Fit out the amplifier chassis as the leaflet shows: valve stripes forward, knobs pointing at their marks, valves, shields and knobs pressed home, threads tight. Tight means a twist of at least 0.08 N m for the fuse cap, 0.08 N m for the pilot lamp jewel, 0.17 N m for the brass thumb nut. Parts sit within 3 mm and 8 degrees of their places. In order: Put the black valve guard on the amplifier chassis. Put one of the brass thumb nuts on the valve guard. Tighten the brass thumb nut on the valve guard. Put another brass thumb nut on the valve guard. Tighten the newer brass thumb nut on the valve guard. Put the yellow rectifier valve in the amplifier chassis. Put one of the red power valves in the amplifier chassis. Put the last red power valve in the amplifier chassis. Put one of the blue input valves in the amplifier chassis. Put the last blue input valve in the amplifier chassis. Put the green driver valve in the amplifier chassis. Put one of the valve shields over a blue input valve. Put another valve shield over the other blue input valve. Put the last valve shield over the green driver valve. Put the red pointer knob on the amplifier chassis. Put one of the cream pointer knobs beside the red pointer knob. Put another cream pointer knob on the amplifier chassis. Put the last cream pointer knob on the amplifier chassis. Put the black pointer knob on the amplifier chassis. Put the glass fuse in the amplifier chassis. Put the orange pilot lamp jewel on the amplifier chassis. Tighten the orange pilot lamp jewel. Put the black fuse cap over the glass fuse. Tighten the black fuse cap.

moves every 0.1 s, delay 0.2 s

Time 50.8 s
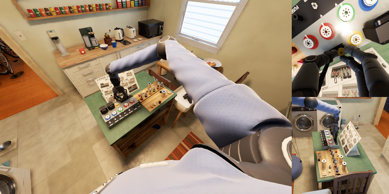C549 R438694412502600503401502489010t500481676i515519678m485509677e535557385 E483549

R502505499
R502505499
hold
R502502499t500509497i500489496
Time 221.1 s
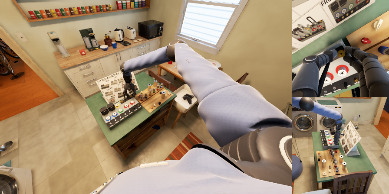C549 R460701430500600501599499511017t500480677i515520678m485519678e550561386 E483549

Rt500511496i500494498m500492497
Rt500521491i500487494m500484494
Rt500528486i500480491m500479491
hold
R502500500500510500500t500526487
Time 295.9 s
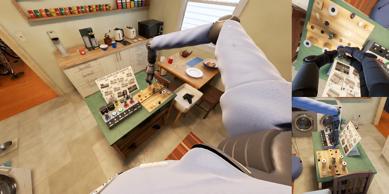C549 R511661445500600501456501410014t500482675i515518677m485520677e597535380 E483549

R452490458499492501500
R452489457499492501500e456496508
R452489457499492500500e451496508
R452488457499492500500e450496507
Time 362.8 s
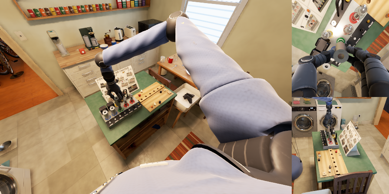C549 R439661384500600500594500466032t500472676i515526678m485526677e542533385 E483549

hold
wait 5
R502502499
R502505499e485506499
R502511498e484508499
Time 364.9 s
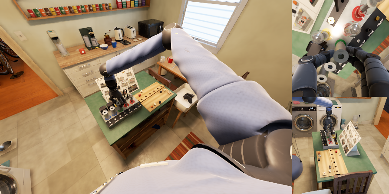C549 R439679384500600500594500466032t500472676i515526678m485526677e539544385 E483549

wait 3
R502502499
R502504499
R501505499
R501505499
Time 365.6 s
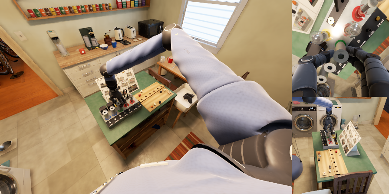C549 R439679384500600500594500466032t500472676i515526678m485526677e539544385 E483549

R502506499
R502506499
R502505498
R501505498
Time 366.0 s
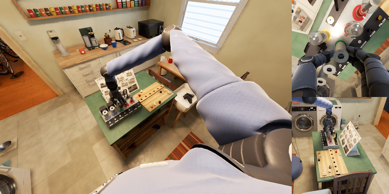C549 R439682384500600500594500466032t500472676i515526678m485526677e539546385 E483549

R501505499
hold
hold
R502500499
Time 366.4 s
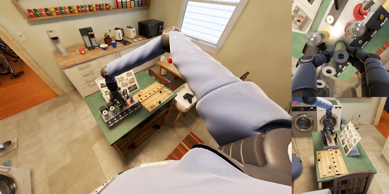C549 R439684384500600500594500466032t500472676i515526678m485526677e538547385 E483549

hold
R502502499
R501506499
R501508499
R502510499t500524491i500480494m500482494
R502512499t500527490i500478493m500479493
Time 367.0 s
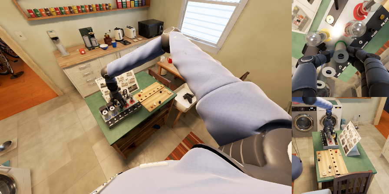C549 R439684384500600500594500466031t500472676i515526677m485526677e538547386 E483549

R502513499t500530487i500476491m500478492
R502513499
R502512499500499500500
R502509499i500476492
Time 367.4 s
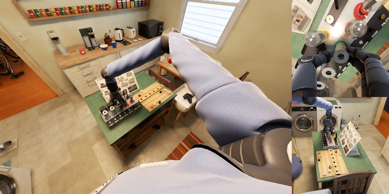C549 R439685385500600500594500466031t500473675i515526677m485525676e537548386 E483549

R503505499500500500500
R503502499
R503499499
R502498499
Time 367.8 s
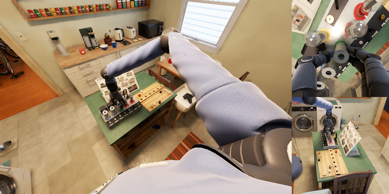C549 R439685385501600500594499467031t500473675i515526677m485526676e537548386 E483549

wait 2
Rt500515495i500487497m500488497
Rt500501500i500499500m500499500
R502499499t500499500i500501500m500501500
Rt500498500i500503500m500503500
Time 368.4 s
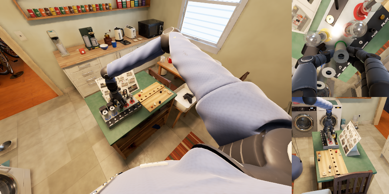C549 R439684384501600500594499467031t500472676i515526677m485526677e538548385 E483549

Rt500498499i500504499m500504499
Rt500495500i500507500m500506500
Rt500494500m500506500
Rm500505501
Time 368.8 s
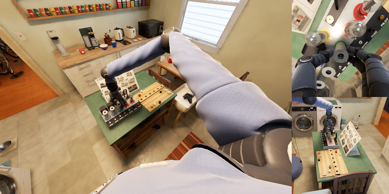C549 R439684384500600500594500467038t500469676i515529678m485529677e538548385 E483549

hold
Rt500499501
R502497499i500501500
R502491499
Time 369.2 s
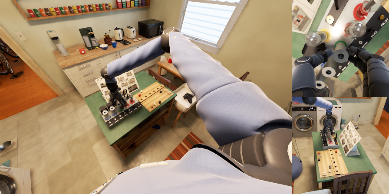C549 R439684384500600500594500467049t500463676i515535678m485535678e538548385 E483549

R502478499e491489498
R502464499e491478497
R506454506500505500500
R515451517500512500500
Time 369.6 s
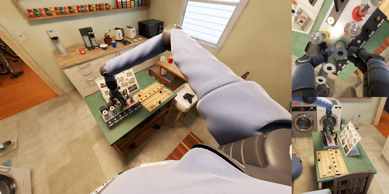C549 R439678384500600500594500467050t500463677i515535678m485535678e539544385 E483549

R526460531500521500500
R536477543500528500500
R541493549499533499500
R542498551499534499500
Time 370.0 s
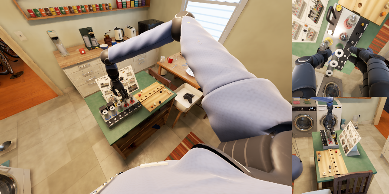C549 R446659393500600501585501447050t500463677i515536678m485535678e549533386 E483549

R541499551500534500500e516509501
R541499549501534500500e512501500
R542498550501534499500e504498500
R542499550501534500500e501504501
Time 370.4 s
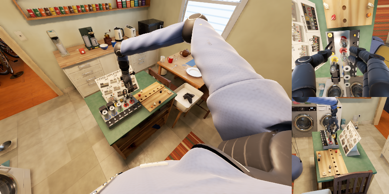C549 R463657414500600500549500413050t500463677i515536678m485535678e564534386 E483549

R540510547501532500500e499516502
R535526542501528500500e494527503
R525543529501520500500
R513555514501510500500
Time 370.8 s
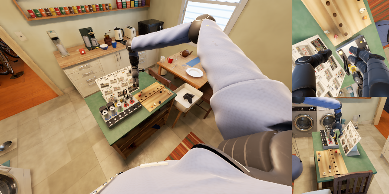C549 R477659433500600500509500400050t500463677i515536678m485535678e573535385 E483549

R505559503501503500500
R501554498
R500545497e476539501
R501536497
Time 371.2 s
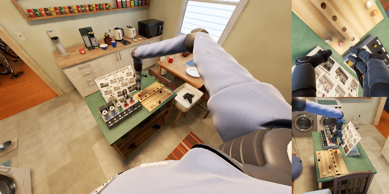C549 R484681442500600499489499401050t500463677i515536678m485535678e572548386 E483549

R501526498
R501517499501500500500
R501509498
hold
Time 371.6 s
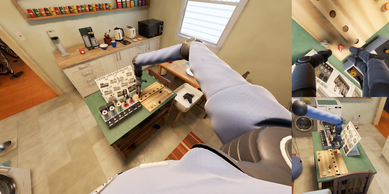C549 R484695442500600500490500401050t500463677i515536678m485535678e570560386 E483549

hold
hold
R501501499
R501501499
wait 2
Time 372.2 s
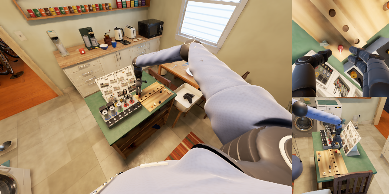C549 R484697441500600501489501401050t500463677i515536678m485535678e569561386 E483549

R502504499500499500500t500509499i500492500m500492500
R502508499500497500500t500513499i500489500m500489500
R502512499500496500500t500512500i500489500m500489500
R501513499500496500500t500503499i500498499m500498499
R501514499500496501500t500512496i500490497m500490497
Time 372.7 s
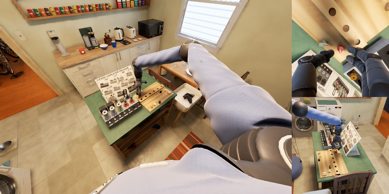C549 R484699441500600500492500400033t500472676i515528678m485527678e569562386 E483549

R501514499501497501500t500503499i500498500m500498500
R502514498t500512496i500490498m500491498
R501513498500499500500t500495503i500501502m500502502
R501510499t500503500i500497500m500496500
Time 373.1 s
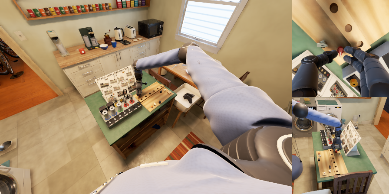C549 R484704441500600501497501400018t500481674i515521677m485521677e568565386 E483549

R501506500t500493503i500504502m500503502
R502503499
Rm500503501
hold
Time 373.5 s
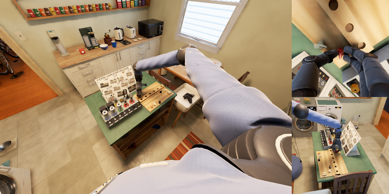C549 R484708441500600500498500400018t500480676i515520678m485520678e566568386 E483549

hold
Rt500504500i500496500m500496500
Rt500505500i500495500m500495500
Rt500505500i500495500m500495500
Rt500505500i500495500m500495500
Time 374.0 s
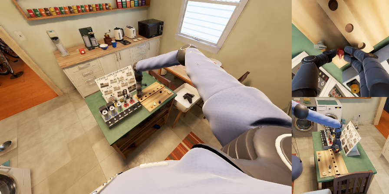C549 R484708441500600500498500400019t500479677i515520678m485520678e566568386 E483549

Rt500505500i500495500m500495500
Rt500505500i500494500m500495500
Rt500501500i500499500m500499500
Rt500509496i500493497m500493497
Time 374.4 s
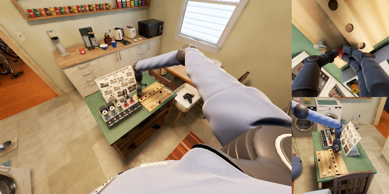C549 R484708441500600500498500400009t500484677i515515679m485515679e566568386 E483549

Rt500518491i500486493m500487493
Rt500524487i500481491m500482491
R501500499t500523488m500483492
R501494499t500522489m500482492
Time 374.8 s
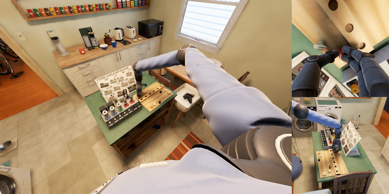C549 R484708441500600500498500400005t500486676i515514678m485513678e566568386 E483549

R502486499
R502471499
R502458499e490479502
R502446499e491471502
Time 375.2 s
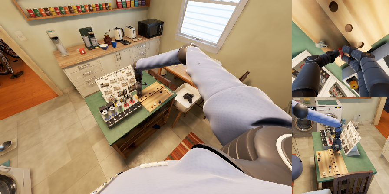C549 R484704441500600501498501400005t500486676i515514678m485513678e567566386 E483549

R502439500
R501437498
R499437495499501500500
R490445483499505500500e485472500
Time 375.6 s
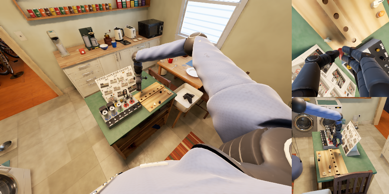C549 R484681441499600501498501400005t500486676i515514678m485513678e573553386 E483549

R480456469499508499500e476470500
R472474456499511499500e468478501
R467489449499513499500e467492502
R466500445499514499500
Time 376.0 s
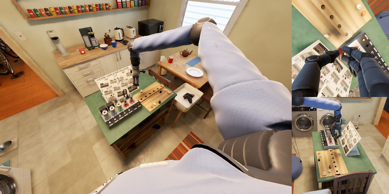C549 R477659432499600502490501401005t500486676i515514678m485513678e575538385 E483549

R466501445499514500500e461503503
R465501444499514500500e458496502
R466500445499514500500e456498501
R465501444499514500500e457508501
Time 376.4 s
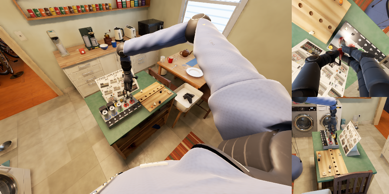C549 R463658410500600501470501405005t500486676i515514678m485513678e568535385 E483549

R465500445499514500500e455511500
R466500445499514500500e449498497
R465500445499514501500e447494495
R465500445499513501500e449503495
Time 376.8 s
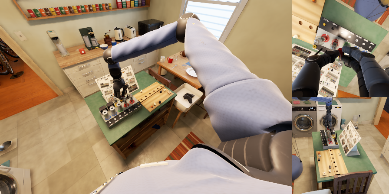C549 R448658387500600501451501413005t500486676i515514678m485513678e555534386 E483549

R466501445499513500500e450513495
R466504446499514500500e448516493
R468511448499513500500e444508489
R474527458500511501500e447510488
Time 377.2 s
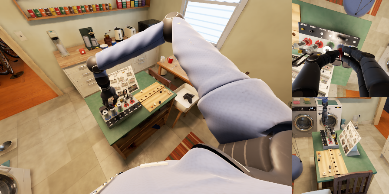C549 R433659365500600501434500425005t500486676i515514678m485513678e537533384 E483549

R482541471500507501500e458523491
R493549485499504501500e472537495
R500546495e483540497
R503538500500500501500
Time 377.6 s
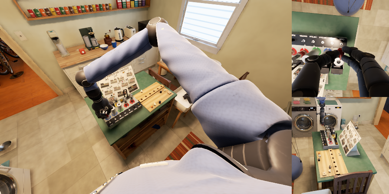C549 R423669350500600501425500434005t500486676i515514678m485513678e519537381 E483549

R503531500e493536499
R501519499e493528499
R501513498
hold
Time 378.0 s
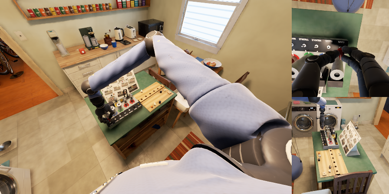C549 R423686349500600500424500435005t500486676i515514678m485513678e517551380 E483549

R501501500
R502501500
hold
hold
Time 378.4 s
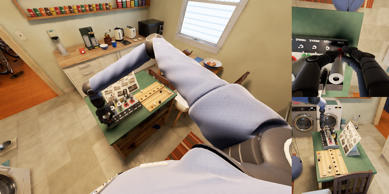C549 R423688349499600500424500435005t500486676i515514678m485513678e517553381 E483549

hold
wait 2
R501501499500501500500
R501503499500503500500
R501506499500504500500
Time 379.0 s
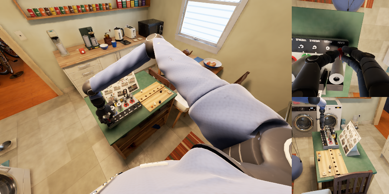C549 R423687349499600500424500435005t500486676i515514678m485513678e517553381 E483549

R501506499500504501500
R501506499500503501500
R502505499
R501505499
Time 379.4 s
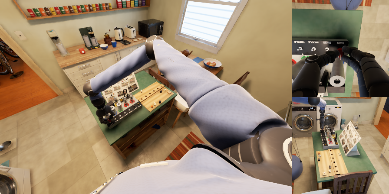C549 R422689349499600500421499439005t500486676i515514678m485513678e517555381 E483549

R501505499
R501506499
R501505499
R501505499
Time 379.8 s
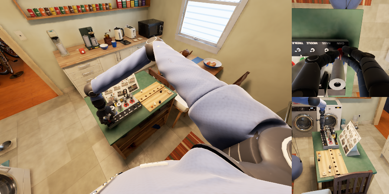C549 R422691349499600500420499439005t500486676i515514678m485513678e517557381 E483549

R502505499
R502504499
hold
hold
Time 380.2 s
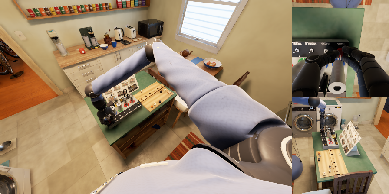C549 R422694349499600500420499439005t500486676i515514678m485513678e517558380 E483549

hold
R501504499
R501507499
R502508499
R502510499
R502511499
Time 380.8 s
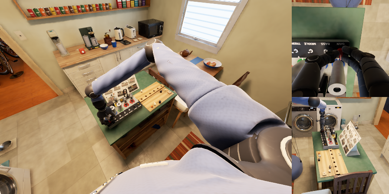C549 R422694349499600500420499439005t500486676i515514678m485513677e517559381 E483549

R501511499
hold
hold
R502507499
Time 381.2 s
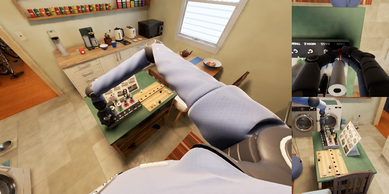C549 R422695350498600500420499439005t500486675i515513678m485513677e516560381 E483549

R502504499
R502502499
R502500498
hold
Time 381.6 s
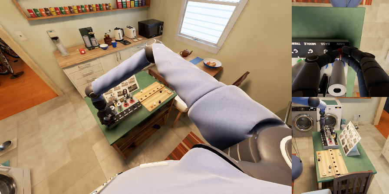C549 R422694350499600500420499439005t500486675i515514677m485513677e517560381 E483549

hold
Rt500517493i500486495m500487495
Rt500506498i500495499m500495499
Rt500499500i500501500m500501500
R501501499t500498500i500502500m500502500
Rt500497499i500503499m500503499
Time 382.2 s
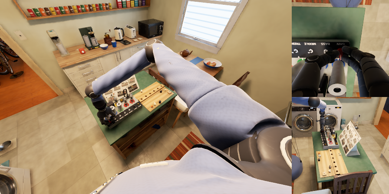C549 R422694349499600500420499439006t500485676i515514678m485514678e517559381 E483549

Rt500496500i500504500m500504500
Rt500493500i500506500m500506500
Rt500493501
Rt500496501
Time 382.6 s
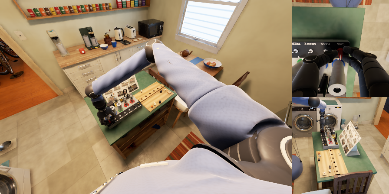C549 R422694349499600500420499439014t500481675i515518678m485518678e517560380 E483549

Rm500502500
R502499499
R502494499e490498497
R501486499e490491499
R501473499
